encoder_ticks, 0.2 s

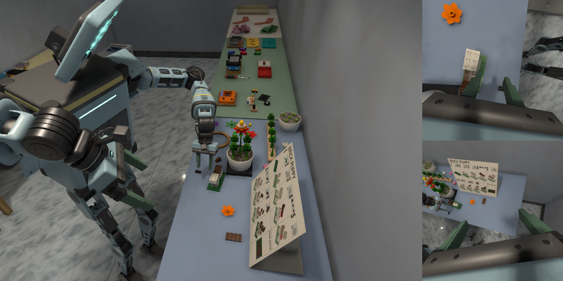R joints -17 142 34 88 -31 55 -25, 529 -245 1321, 40 41 -82, 71 -70 0, 110. L joints 68 62 -83 115 -105 62 -26, 380 244 879, 7 -29 -96, -98 -20 -1, 47. Torso joints 508. Base. Camera 855 -510 1753, -39 67 -63, 88 47 -3
1857,3664,2440,3055,1694,2674,1769,110,2825,2749,1103,3354,849,2748,1751,47,508,0,0,2048

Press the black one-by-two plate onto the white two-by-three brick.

1857,3664,2440,3055,1694,2673,1769,110,2761,2805,1097,3373,853,2644,1704,47,508,0,0,2048
